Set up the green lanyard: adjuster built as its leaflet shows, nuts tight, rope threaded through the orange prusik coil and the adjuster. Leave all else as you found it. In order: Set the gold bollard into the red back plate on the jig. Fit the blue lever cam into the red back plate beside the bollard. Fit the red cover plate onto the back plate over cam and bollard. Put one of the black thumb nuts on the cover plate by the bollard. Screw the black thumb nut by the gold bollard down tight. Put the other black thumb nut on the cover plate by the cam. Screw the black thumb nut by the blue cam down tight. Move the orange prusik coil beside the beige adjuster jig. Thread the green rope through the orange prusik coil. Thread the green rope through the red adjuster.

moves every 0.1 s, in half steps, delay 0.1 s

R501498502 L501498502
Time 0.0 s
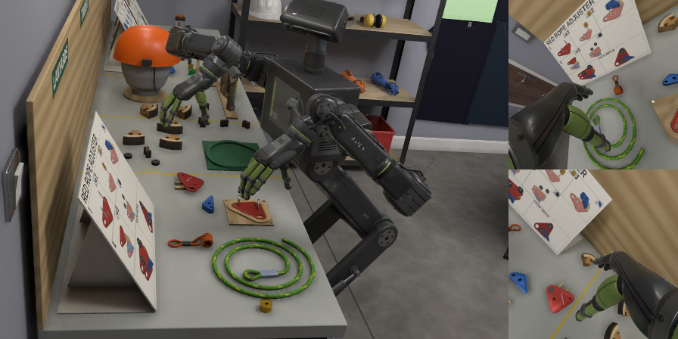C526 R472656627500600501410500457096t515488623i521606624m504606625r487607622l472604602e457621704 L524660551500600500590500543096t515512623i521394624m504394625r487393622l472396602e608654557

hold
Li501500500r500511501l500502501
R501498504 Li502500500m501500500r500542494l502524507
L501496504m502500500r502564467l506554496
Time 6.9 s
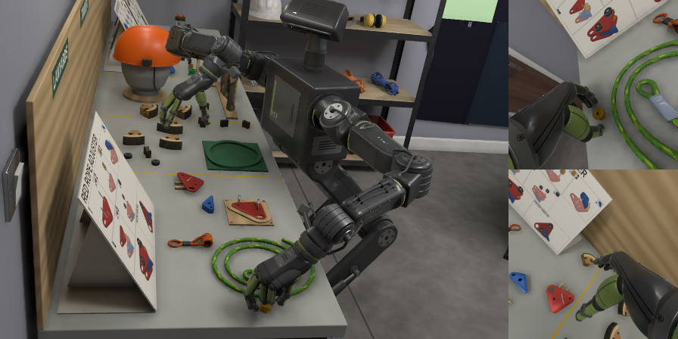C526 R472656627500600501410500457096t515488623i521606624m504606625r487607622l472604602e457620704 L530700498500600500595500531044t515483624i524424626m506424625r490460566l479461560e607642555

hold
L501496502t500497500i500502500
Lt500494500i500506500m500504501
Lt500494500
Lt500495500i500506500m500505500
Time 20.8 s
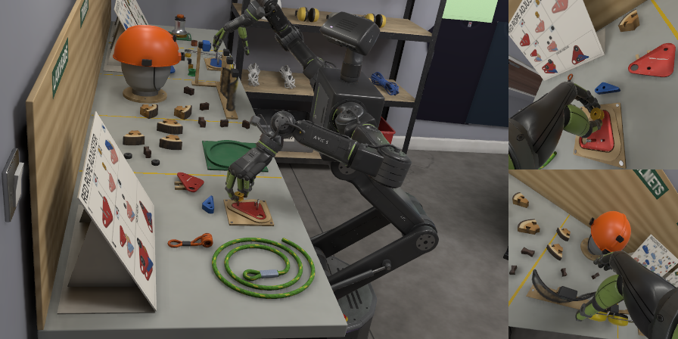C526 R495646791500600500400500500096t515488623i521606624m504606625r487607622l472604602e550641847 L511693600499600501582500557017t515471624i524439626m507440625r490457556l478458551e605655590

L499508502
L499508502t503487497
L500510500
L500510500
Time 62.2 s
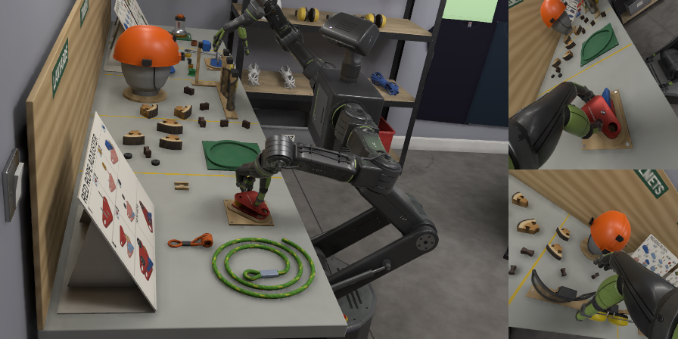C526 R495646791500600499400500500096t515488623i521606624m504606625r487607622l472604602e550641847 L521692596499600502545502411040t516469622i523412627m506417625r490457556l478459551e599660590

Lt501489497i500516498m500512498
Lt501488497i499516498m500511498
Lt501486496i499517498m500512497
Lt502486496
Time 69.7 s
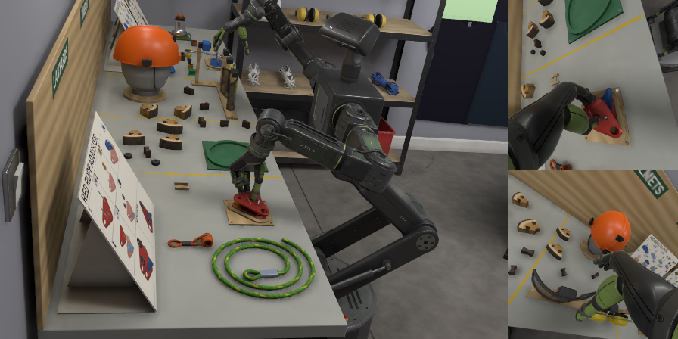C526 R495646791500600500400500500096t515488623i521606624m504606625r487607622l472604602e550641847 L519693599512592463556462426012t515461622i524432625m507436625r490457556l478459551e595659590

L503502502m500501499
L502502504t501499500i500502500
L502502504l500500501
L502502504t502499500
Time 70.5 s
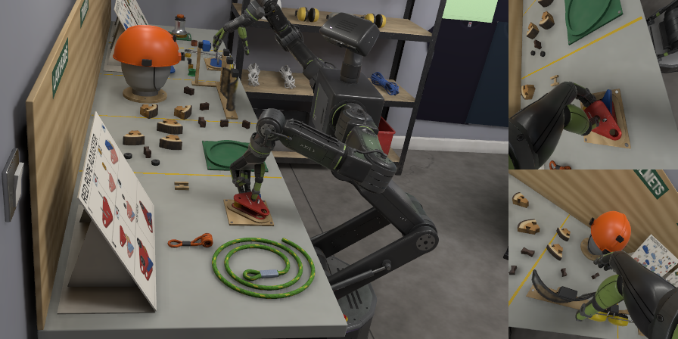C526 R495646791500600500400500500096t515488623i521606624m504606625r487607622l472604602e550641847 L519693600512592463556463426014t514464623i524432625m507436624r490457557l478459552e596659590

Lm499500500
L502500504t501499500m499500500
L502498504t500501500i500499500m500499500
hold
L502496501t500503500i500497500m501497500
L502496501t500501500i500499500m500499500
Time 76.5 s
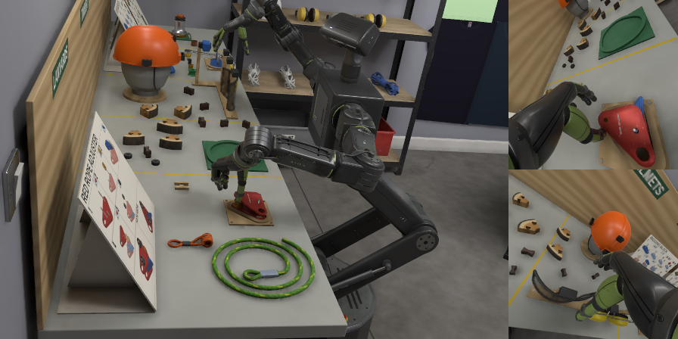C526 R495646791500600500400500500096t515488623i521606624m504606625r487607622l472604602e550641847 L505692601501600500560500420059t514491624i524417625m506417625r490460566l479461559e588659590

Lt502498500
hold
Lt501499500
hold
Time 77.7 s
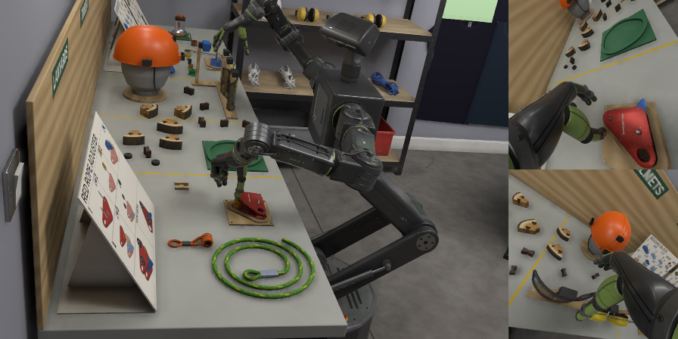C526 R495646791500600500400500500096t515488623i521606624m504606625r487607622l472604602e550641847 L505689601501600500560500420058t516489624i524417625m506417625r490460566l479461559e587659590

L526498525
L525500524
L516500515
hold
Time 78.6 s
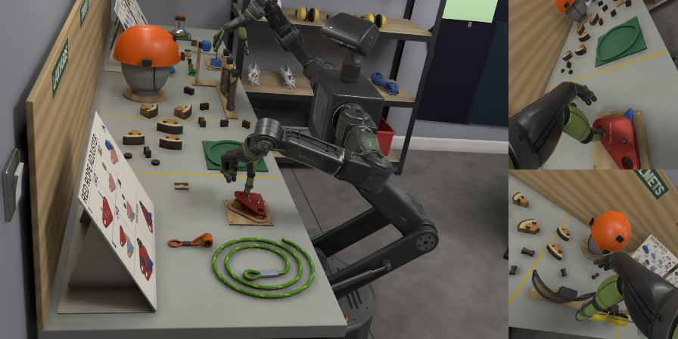C526 R495646791500600500400500500096t515488623i521606624m504606625r487607622l472604602e550641847 L510688606500600500560500420058t515489624i524417625m506417625r490460566l479461559e593659590

L500508500
L497506500
L497506500
L499506502
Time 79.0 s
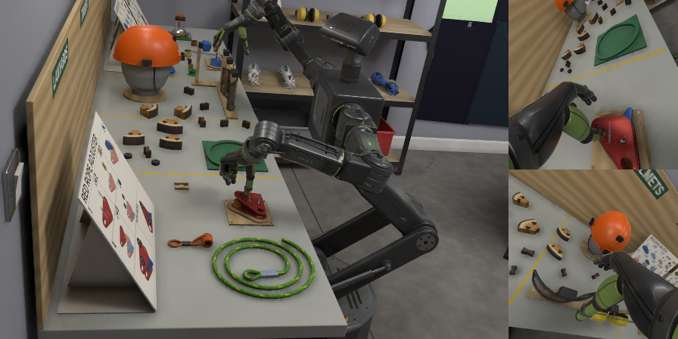C526 R495646791500600500400500500096t515488623i521606624m504606625r487607622l472604602e550641847 L510690606501600501560500420058t515489624i524417625m506417625r490460566l479461559e594659590

L499506502
L499508502t501500500
L500498500
hold
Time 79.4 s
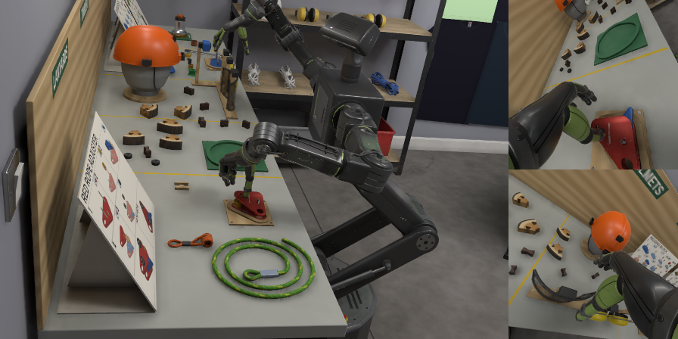C526 R495646791500600500400500500096t515488623i521606624m504606625r487607622l472604602e550641847 L510691606500600500560500420059t514490624i524417625m506417625r490460566l479461559e593660590

hold
hold
hold
hold
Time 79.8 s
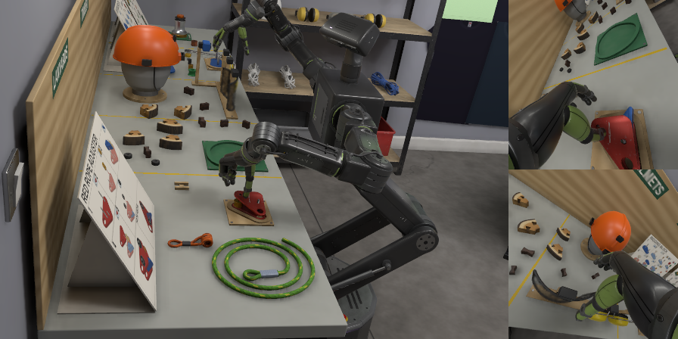C526 R495646791500600500400500500096t515488623i521606624m504606625r487607622l472604602e550641847 L510691606501600500560500420058t515490624i524417625m506417625r490460566l479461559e593660590

L506488499502500501500
L512476497506500505500
L526474492516500512500
L541482485524500518500
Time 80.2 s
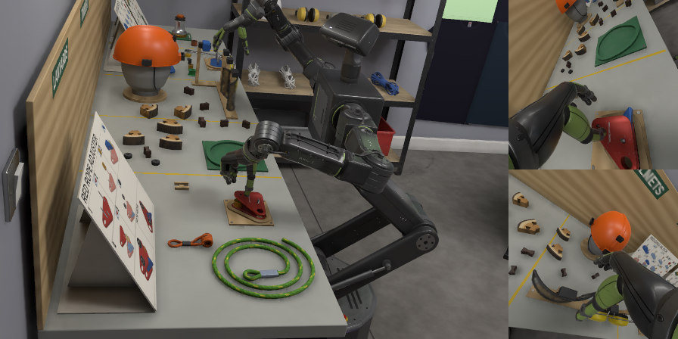C526 R495646791500600500400500500096t515488623i521606624m504606625r487607622l472604602e550641847 L511688605498600504560504420058t515490624i524417625m506417625r490460566l479461559e597659590

L549486481527500520500
L549488481529500522500
L545490483529498522500
L541496485527498520500
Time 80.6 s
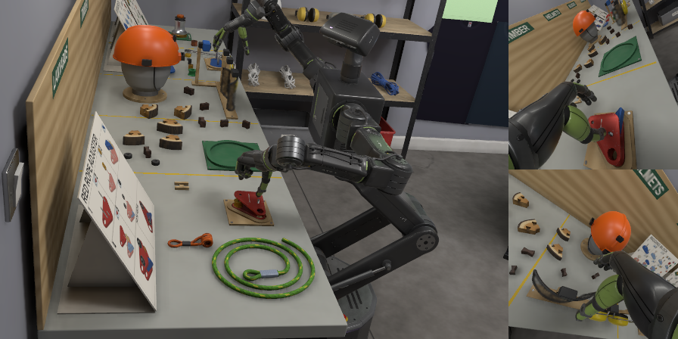C526 R495646791500600500400500500096t515488623i521606624m504606625r487607622l472604602e550641847 L521685602483596524557529423058t515490624i524417625m506417625r490460566l479461559e612660591

L533508492518500513500
L526520502508500506500
L517528508
L510530507
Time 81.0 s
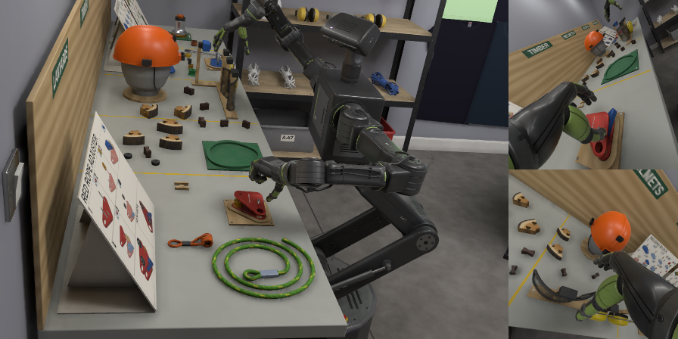C526 R495646791500600500400500500096t515488623i521606624m504606625r487607622l472604602e550641847 L528688601475591534555542428058t515490624i524417625m506417625r490460566l479461559e619660593

L501528506
L496524505
L498514503
hold
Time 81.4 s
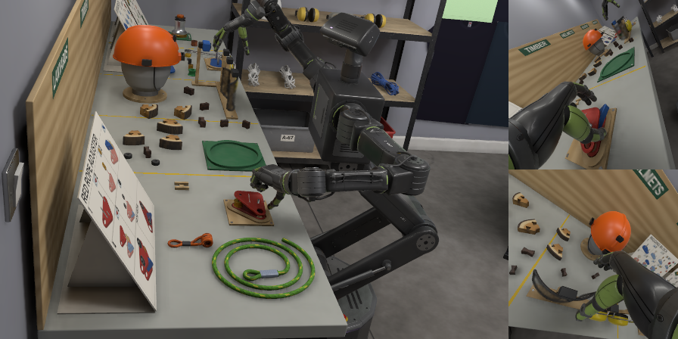C526 R495646791500600500400500500096t515488623i521606624m504606625r487607622l472604602e550641847 L528694602475591534555542428058t515490624i524417625m506417625r490460566l479461559e619660594

hold
L499498502
hold
L494500501
L493502500
L491504498
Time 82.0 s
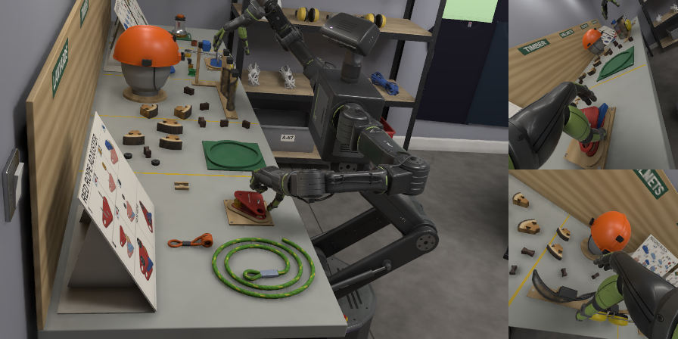C526 R495646791500600500400500500096t515488623i521606624m504606625r487607622l472604602e550641847 L528694602475591534555542428058t515490624i524417625m506417625r490460566l479461559e619660593

L490500500
hold
L496496499
L497494500
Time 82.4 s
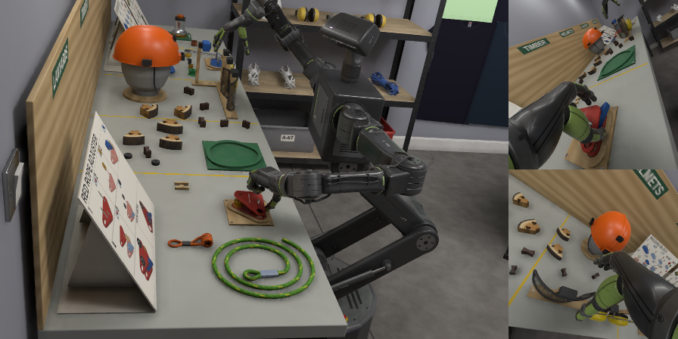C526 R495646791500600500400500500096t515488623i521606624m504606625r487607622l472604602e550641847 L526694602475591534555542428058t515490624i524417625m506417625r490460566l479461559e618660593

L497492500
L499492502t499500500
L499494502
L499494502
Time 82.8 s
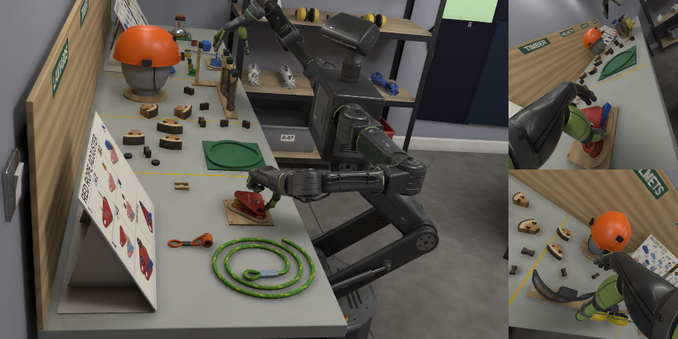C526 R495646791500600500400500500096t515488623i521606624m504606625r487607622l472604602e550641847 L526693602475591534555542428058t516490624i524417625m506417625r490460566l479461559e617660593

L499492502
L497492500
L497494500t498499500
hold
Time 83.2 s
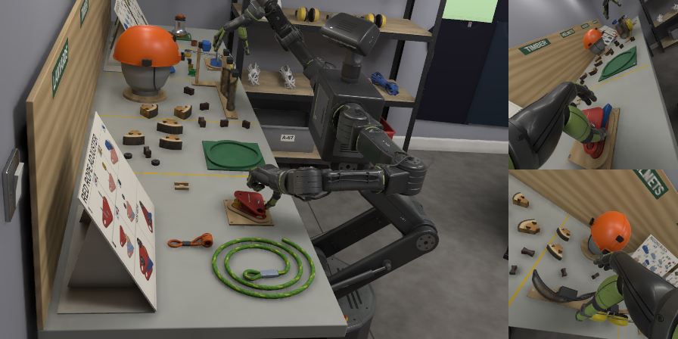C526 R495646791500600500400500500096t515488623i521606624m504606625r487607622l472604602e550641847 L526692602475591534555542428059t516491624i524417625m506417625r490460566l479461559e617660593

Lt498498500
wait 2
L505498504t497498500
L510498503502498501500
L510498500503486502500t498498500
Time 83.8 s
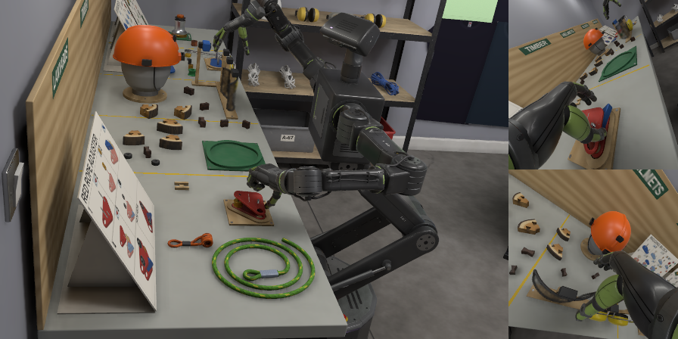C526 R495646791500600500400500500096t515488623i521606624m504606625r487607622l472604602e550641847 L527692602475591534555542428058t514490624i524417625m506417625r490460566l479461559e619660593

L504498498503474502500t501500500
L501496496505468504500
L498496493506466505500
L496498495505466506500t501501500e544506518
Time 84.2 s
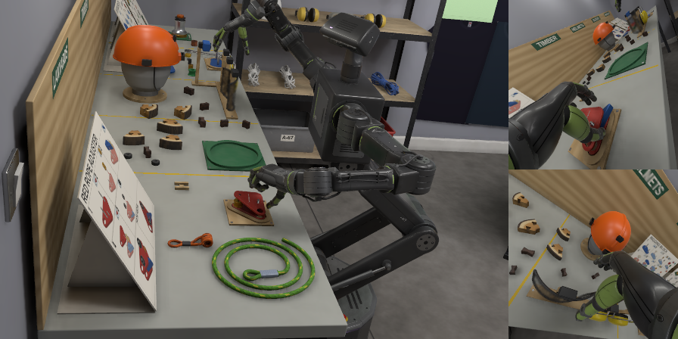C526 R495646791500600500400500500096t515488623i521606624m504606625r487607622l472604602e550641847 L527692601466589531566546441057t514489624i524417625m506417625r490460566l479461559e627660597

Re498500499 L498498496504466505500e543516522
L498498496504466505500
L496498495504466505500e540510523
L496500495501468506500
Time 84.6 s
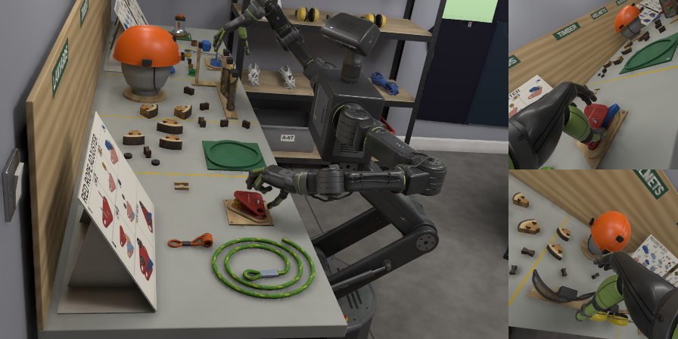C526 R495646791500600500400500500096t515488623i521606624m504606625r487607622l472604602e550641847 L526691599456586524577550460058t515490624i524417625m506417625r490460566l479461559e636662601

L495502496501472506500e528510519
L496508499502484504500
L496512502e505514504
L496508502e502512501
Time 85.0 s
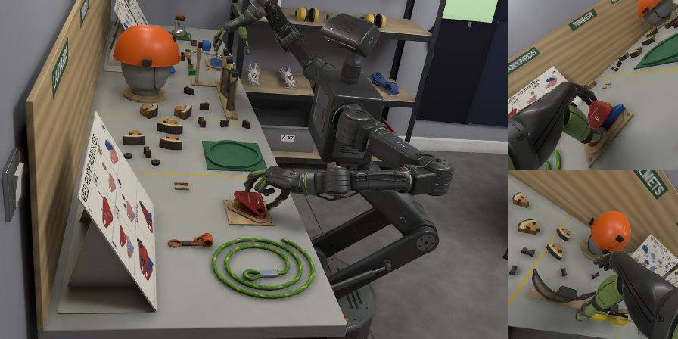C526 R495646791500600500400500500096t515488623i521606624m504606625r487607622l472604602e550641847 L526692598449584517580554474058t515490624i524417625m506417625r490460566l479461559e640664604

L497502500e500504500
hold
hold
hold
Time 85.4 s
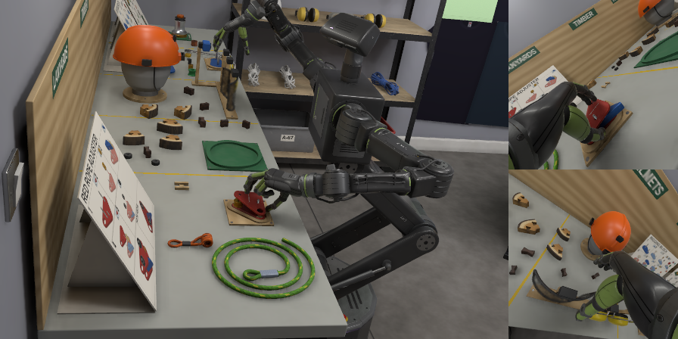C526 R495646791500600500400500500096t515488623i521606624m504606625r487607622l472604602e550641847 L525693598449584517580554474058t515490624i524417625m506417625r490460566l479461559e640665604

L497502500
L493504500
L490504500
L490504500
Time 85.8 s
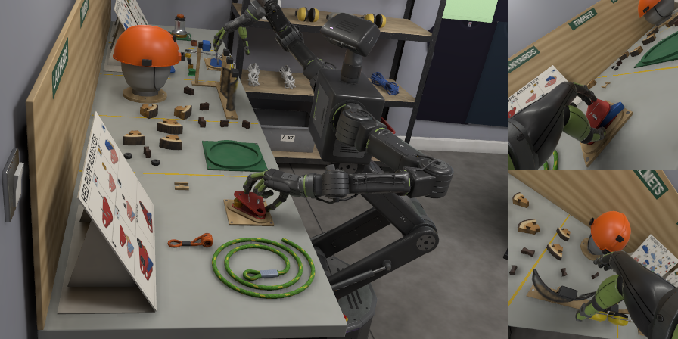C526 R495646791500600500400500500096t515488623i521606624m504606625r487607622l472604602e550641847 L525694598449584517580554474057t515489624i524417625m506417625r490460566l479461559e639665603

L499500502
hold
L500498500t499502500
hold
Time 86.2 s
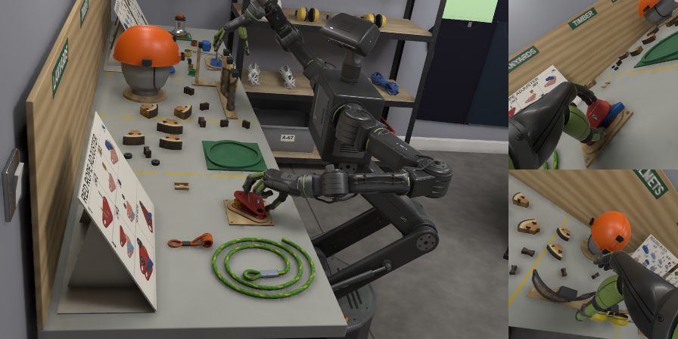C526 R495646791500600500400500500096t515488623i521606624m504606625r487607622l472604602e550641847 L525694598449585517580553473057t515489624i524417625m506417625r490460566l479461559e639665603

hold
Lt499502500
hold
L497500500
L494498501
L493498500t500502500
L493496500
Lt501500500
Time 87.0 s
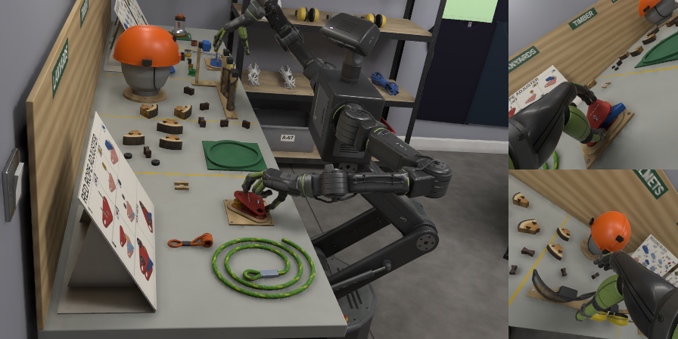C526 R495646791500600500400500500096t515488623i521606624m504606625r487607622l472604602e550641847 L524693598449584517580554473059t515491624i524417625m506417625r490460566l479461559e638665602

L497494500t500499500
L497492500
L499492502t500498500
L499492502
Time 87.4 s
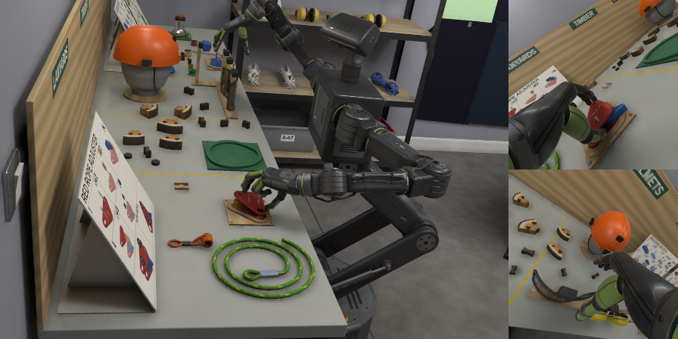C526 R495646791500600500400500500096t515488623i521606624m504606625r487607622l472604602e550641847 L524692598449584517580554474060t515491624i524417625m506417625r490460566l479461559e638664602

L499492502t500497500
L497492500
L497494500
hold
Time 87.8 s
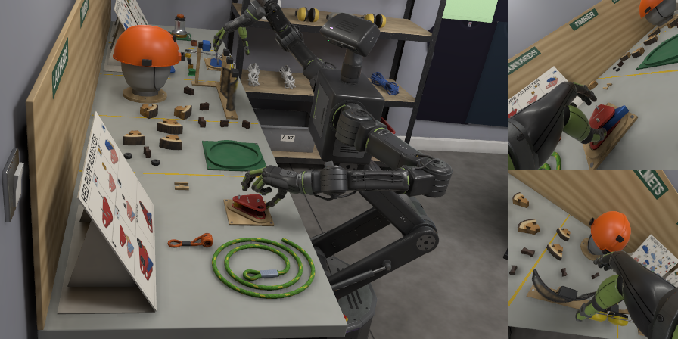C526 R495646791500600500400500500096t515488623i521606624m504606625r487607622l472604602e550641847 L523691598449584517580554474059t515491624i524417625m506417625r490460566l479461559e638664602

L499498502t499497500
hold
hold
hold
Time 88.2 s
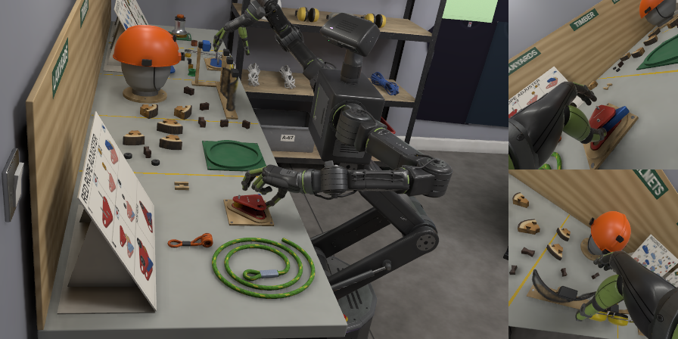C526 R495646791500600500400500500096t515488623i521606624m504606625r487607622l472604602e550641847 L524691598449584517580554474058t515490624i524417625m506417625r490460566l479461559e638664602

hold
hold
L497500500
Lt500497500
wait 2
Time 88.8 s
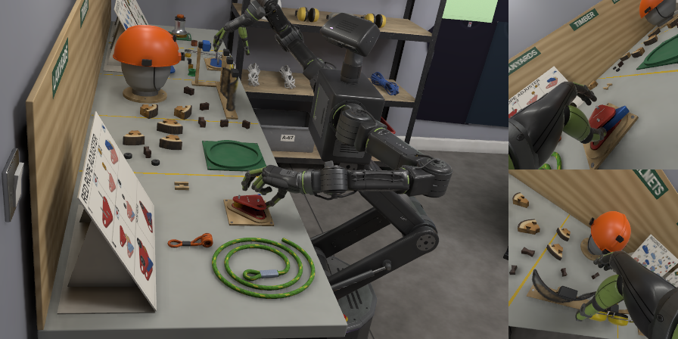C526 R495646791500600500400500500096t515488623i521606624m504606625r487607622l472604602e550641847 L524691598449584517580554474058t515490624i524417625m506417625r490460566l479461559e638664602

L497500500
L497504500
L499508502
L503508502
L507504500t500499500
